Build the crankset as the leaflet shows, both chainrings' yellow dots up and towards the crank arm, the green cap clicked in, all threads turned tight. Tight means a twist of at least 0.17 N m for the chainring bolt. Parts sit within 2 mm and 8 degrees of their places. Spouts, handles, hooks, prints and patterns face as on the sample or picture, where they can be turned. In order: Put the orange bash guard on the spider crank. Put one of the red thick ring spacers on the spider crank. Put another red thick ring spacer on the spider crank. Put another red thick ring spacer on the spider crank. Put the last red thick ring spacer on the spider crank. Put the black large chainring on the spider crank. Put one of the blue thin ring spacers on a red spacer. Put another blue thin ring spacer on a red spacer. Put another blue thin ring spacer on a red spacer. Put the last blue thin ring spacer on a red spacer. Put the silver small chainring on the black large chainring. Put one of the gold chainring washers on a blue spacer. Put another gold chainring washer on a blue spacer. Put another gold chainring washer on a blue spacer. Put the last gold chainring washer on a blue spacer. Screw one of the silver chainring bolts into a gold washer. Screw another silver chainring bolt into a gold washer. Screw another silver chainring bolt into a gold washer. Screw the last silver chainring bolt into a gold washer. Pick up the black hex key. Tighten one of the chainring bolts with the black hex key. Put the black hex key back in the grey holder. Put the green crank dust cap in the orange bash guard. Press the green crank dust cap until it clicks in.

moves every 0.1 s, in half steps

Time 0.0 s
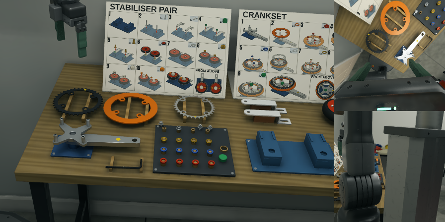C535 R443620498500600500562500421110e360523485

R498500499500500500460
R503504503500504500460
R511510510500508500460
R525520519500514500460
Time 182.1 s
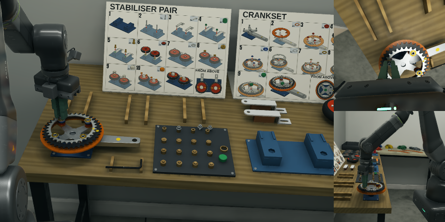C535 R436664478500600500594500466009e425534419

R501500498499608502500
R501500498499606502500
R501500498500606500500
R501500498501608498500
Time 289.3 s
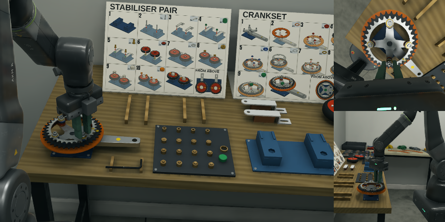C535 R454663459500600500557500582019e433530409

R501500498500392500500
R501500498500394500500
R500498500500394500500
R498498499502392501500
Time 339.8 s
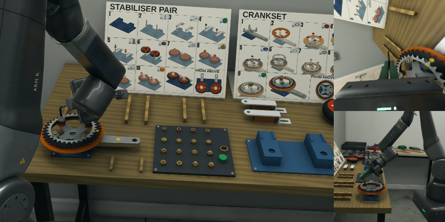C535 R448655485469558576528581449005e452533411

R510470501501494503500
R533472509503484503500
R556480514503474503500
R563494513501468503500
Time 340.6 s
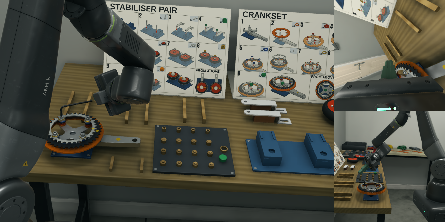C535 R460652488451557566539582458000e459536414

hold
R489502496499502504517
R477506492497504509500
R464512488492506516500
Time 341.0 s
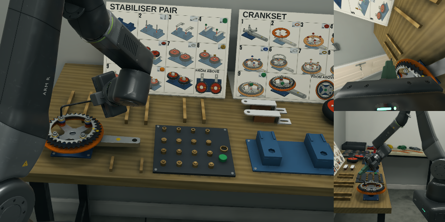C535 R457653487450556566534583456001e459536414

R454516487491508520500
R461512489494506517500
R475508492496504511500
R487504496
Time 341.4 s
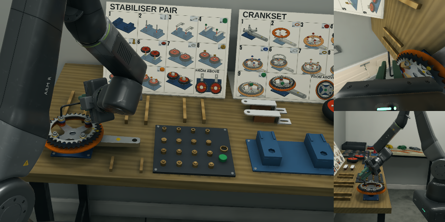C535 R450656485446553566522584451017e459537417

hold
R497500497500500500500
hold
hold
hold
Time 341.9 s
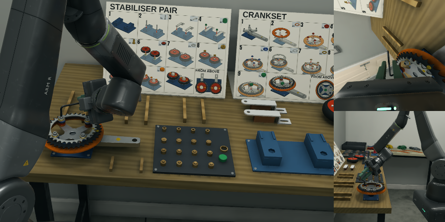C535 R449656485446553566522584451017e459538417

R493500502501504498500
R489504507499508497500
R487506508499506497500
R491506509
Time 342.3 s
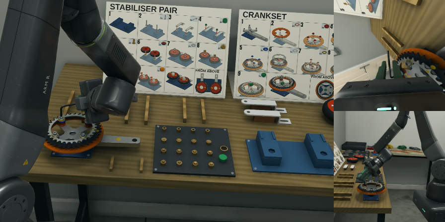C535 R447657486450554567522583449017e458537418

R494504506
hold
hold
R499498497500500500483
hold
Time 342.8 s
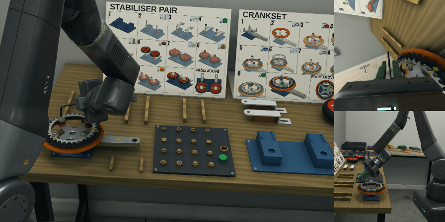C535 R447658487450554567521583449017e458538419

hold
hold
hold
hold
R499498497503500499500
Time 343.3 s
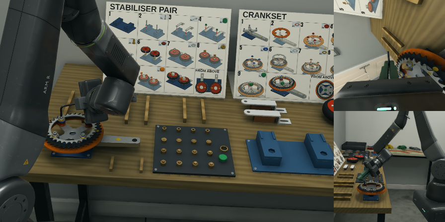C535 R447658487450554567522583449004e458538419

R499496496508502496500
R497492495511504493500
R497490495511502491500
R497488495511502491500
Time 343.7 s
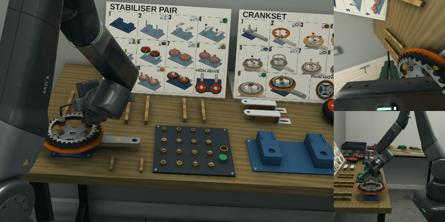C535 R447657487453552571524585454004e458537417

R497486495
R499484496
R506480500502496501500
R516478503502492501500
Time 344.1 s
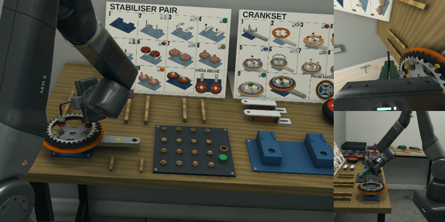C535 R448653486454550573526587458004e456535414

R534486505500482500500
R551496506500474500500
R556504508500472500500
R552506507500476500500
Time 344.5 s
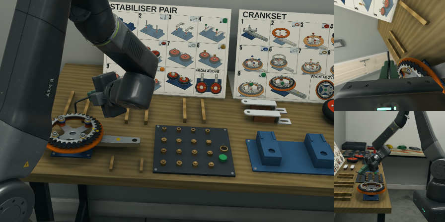C535 R456651487444550566532587462004e463539417

R535508503500484500500
R515510501500490500500
R504506501
hold
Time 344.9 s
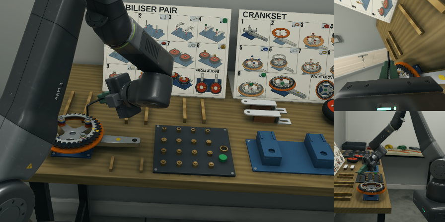C535 R463654489436550559536587466004e468542420

hold
R499498497
hold
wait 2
R496504499502500501500
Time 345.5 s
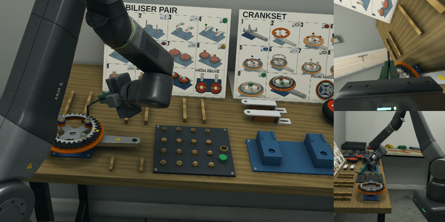C535 R463654489436550559536587466004e468542420

R496508499504500501500
R496510499
R499508497
hold
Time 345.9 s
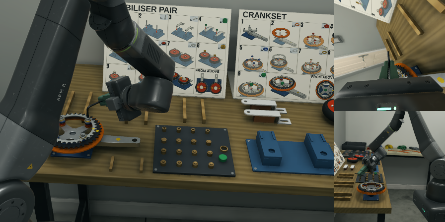C535 R463656489436548560535588467004e469544422

R501502496500502500500
R501500496501504498500
R502500494501506498500
R502502494501508498500
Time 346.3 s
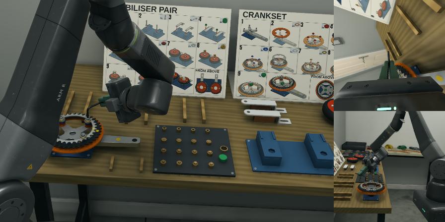C535 R463656488438548562534588466004e469544421

R501504496500510500500
R499500497500506500500
R499500497
hold
hold
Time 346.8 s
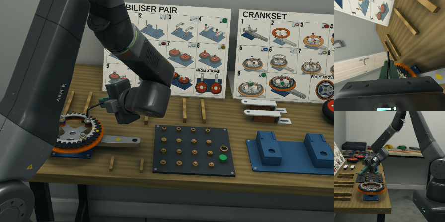C535 R464656488441548565532588465004e469543420

R502500494501514498500
R508500490501528498500
R509500486500532500500
R508500484498532499500
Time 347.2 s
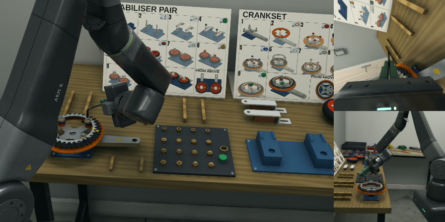C535 R465656486452547574526588460004e469541417

R508500484498532499500
R506498483500530500500
R506498483500530500500
R504498482498530499500
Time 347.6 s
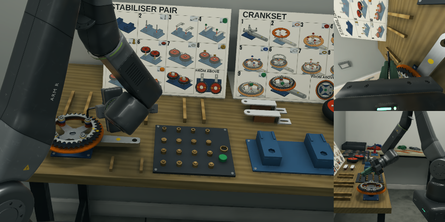C535 R467656483472548583515588455004e467538413

R504498482498530499500
R503500480499530502500
R501500479499530502500
R501498479500526500500
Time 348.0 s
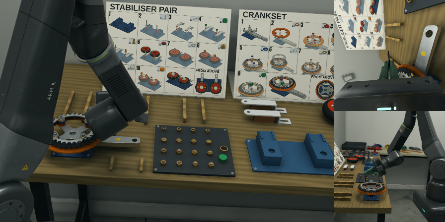C535 R468657481490548587506588453004e465536410

R499498485500516500500
hold
hold
R496498499497490501500
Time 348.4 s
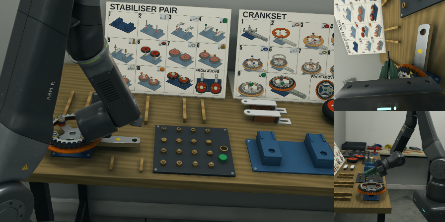C535 R468657479499548588501588452004e465536410

R497498503498482499500
R497490503500486500500
R497482501
R498478499499502502500
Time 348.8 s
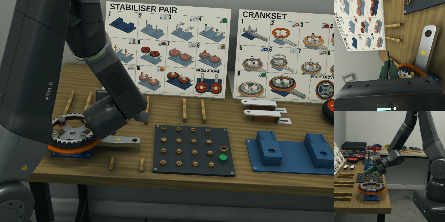C535 R468655480492548587504588452004e463535408

R499478497497508509500
R499484496489516526500
R501490492484526543500
R504496489480532554500
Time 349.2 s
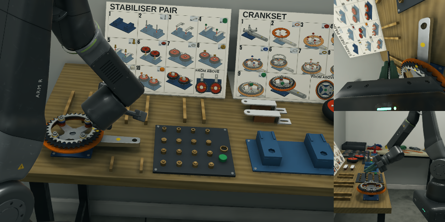C535 R468652479492552585487584447004e456531403

R505498485479538558500
R506500481479542558500
R506502477479544558500
R509504473479544558500
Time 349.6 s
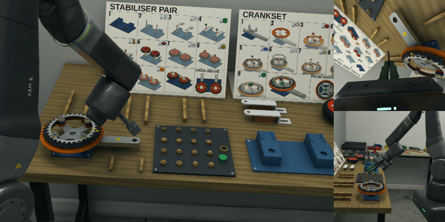C535 R470652475491563577434554448004e451529399

R510506470477546556500
R511506466478550554500
R510508463479552552500
R511512461479554550500
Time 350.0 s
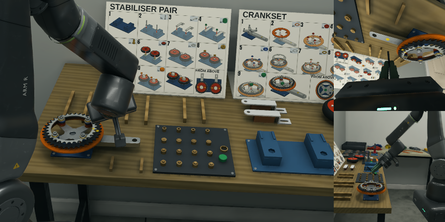C535 R472653469490570571407518469004e449527396

R513514462480556548500
R512518464480556546500
R512520464481558544500
R512524464483560545500
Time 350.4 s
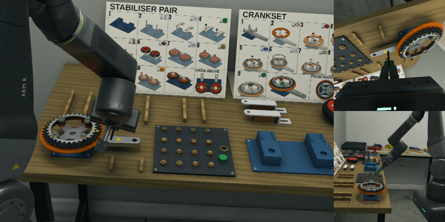C535 R475657460492578563404477516004e449527395

R511526466484560543500
R511530468483562539500
R509534472484564537500
R506540475485564537500
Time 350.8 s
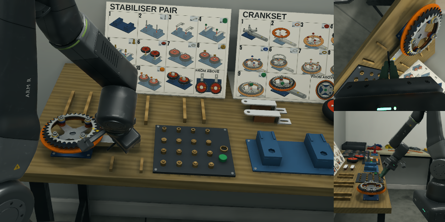C535 R478664453495583556434455560004e452528398

R507544479486564535500
R506546483487566534500
R503544486490562530500
R501534492495546522500
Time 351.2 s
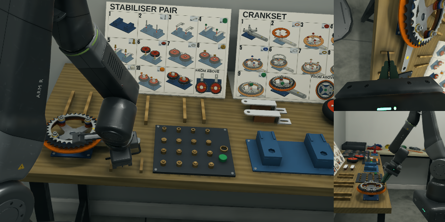C535 R480674449499587549483451586004e459532405

R499522496497530514500
R499510497497516508500
R499502497
R498500499
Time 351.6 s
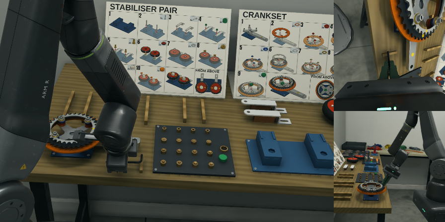C535 R480677448500588548499452588004e461534408

hold
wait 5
R500500500
hold
hold
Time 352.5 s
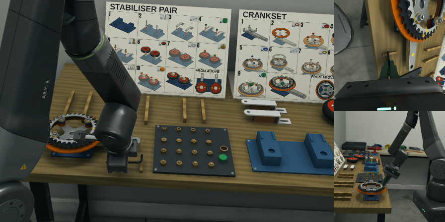C535 R480677448500588548499452588004e461534408

hold
R496504499507498504500
R496510499514496509500
R500512500513496506500
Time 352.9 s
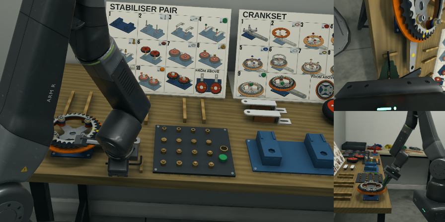C535 R480679448496585553499447585004e466536408

R500512500
R498506499502500501500
hold
R498500499
hold
R498500499500500500515
hold
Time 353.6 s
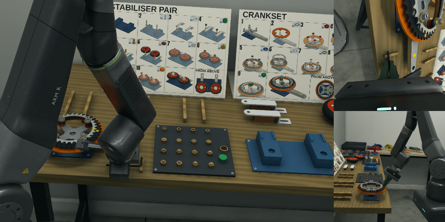C535 R480680448495584555499445584004e470538408

hold
hold
hold
hold
R499500497
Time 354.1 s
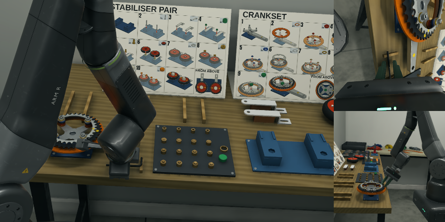C535 R480680449495583555499445584018e470538408

R499492491
R498484487498498499513
R501480490499490496500
R506478496501478490500
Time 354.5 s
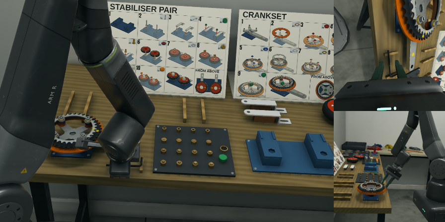C535 R480677447494584554496446584032e467535406

R512474496501464484500
R518466496501452477500
R522464497502448475500
R526466498504448476500
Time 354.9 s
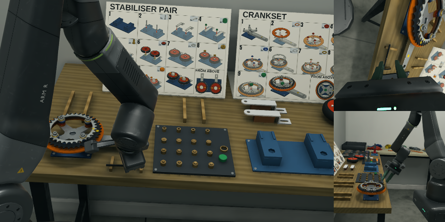C535 R484670446489584553460448575032e462532401

R534472501504446476500
R543474504504446476500
R549478506502448475500
R552482507502448475500
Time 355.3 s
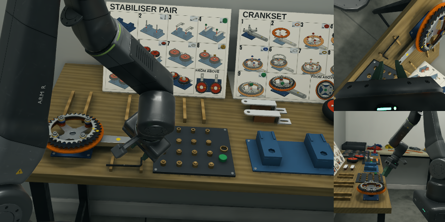C535 R494665447484586549425457550032e463531399

R556484510502446475500
R559486511500446475500
R561490512499446477500
R565494513499446477500
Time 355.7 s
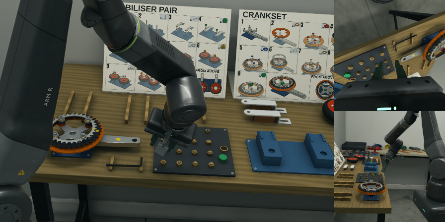C535 R507662449481589542405473513032e468534401

R568498512499448477500
R567500514499448478500
R566502516497446478500
R565506515497446478500
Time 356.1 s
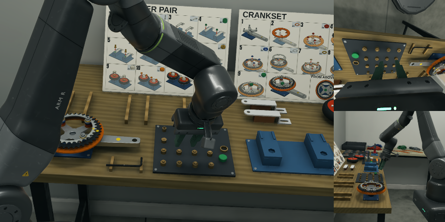C535 R523662452481593532404489473032e475539406

R563508514495446477500
R561510512494446479500
R555514512494446479500
R553518511492446479500
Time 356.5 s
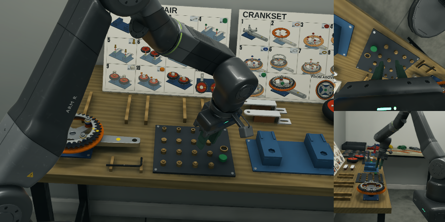C535 R536665455484597521423501436032e482546413

R545520511490446480500
R537522508487446481500
R529524508487446481500
R523524506487448483500
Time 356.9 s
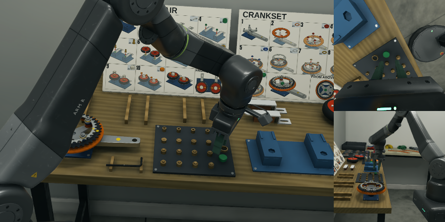C535 R545670458493599507457503410032e486552420

R516520503490460486500
R510514501493472489500
R504508499496486492500
R501502498499496497500
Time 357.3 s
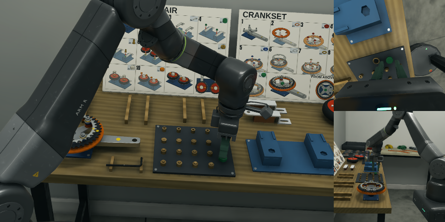C535 R548673458499600500479500402032e486555423

hold
hold
hold
R499508497
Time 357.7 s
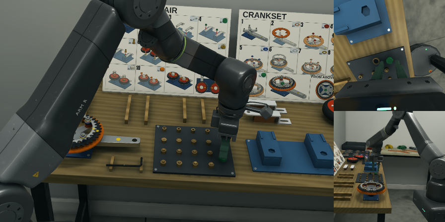C535 R549674458500600500479500402032e487555423

R499518497
R499524497
R499522497
R499512497
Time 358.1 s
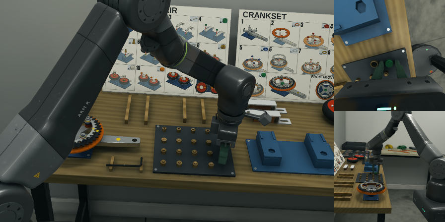C535 R549678458500600500479500402032e488558425

hold
hold
R498498499501498498468
hold
R498498499500500500500
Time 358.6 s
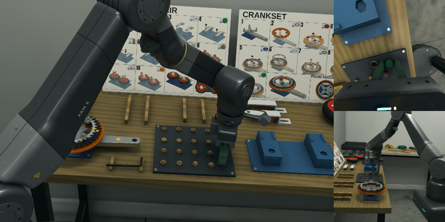C535 R549679458500600500480500402032e488558425

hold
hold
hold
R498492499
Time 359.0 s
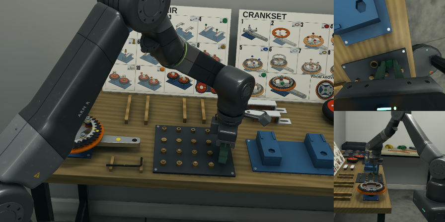C535 R549679458500600500480500402022e488558425

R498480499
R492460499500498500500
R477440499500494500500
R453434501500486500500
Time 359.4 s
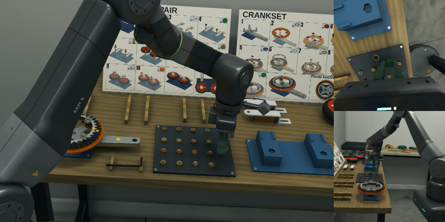C535 R545669458500600500483500401022e484553422

R429440506500476500500
R409456508500470500500
R400470509500468500500
R398482510499466502500
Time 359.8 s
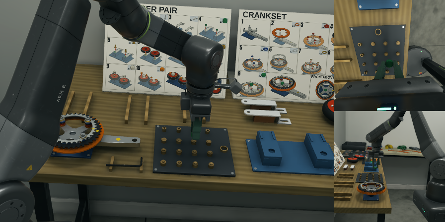C535 R525660461501600500506500400022e470542418

R396490510499466502500
R396494510500466500500
R396496510500466500500
R394498509499466502500
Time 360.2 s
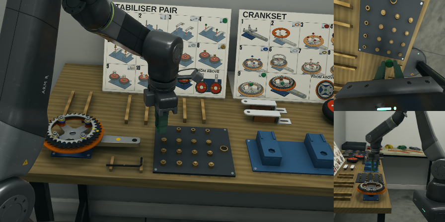C535 R502660463501600500532499405022e457536416

R396500508501466503500
R396500508502466501500
R396498510500466500500
R394498509499464502500
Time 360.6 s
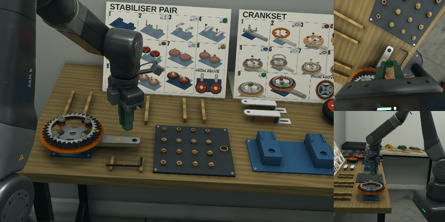C535 R479660465501600500556499417022e445533414

R396498510499464502500
R396500510500466500500
R396500510502466501500
R405500508501468503500
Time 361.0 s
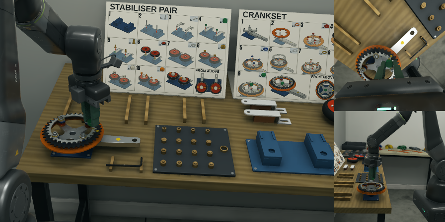C535 R456660468501600500576500435022e435531412

R417504508499474502500
R439508505500480500500
R468512502
R489510501499496502500
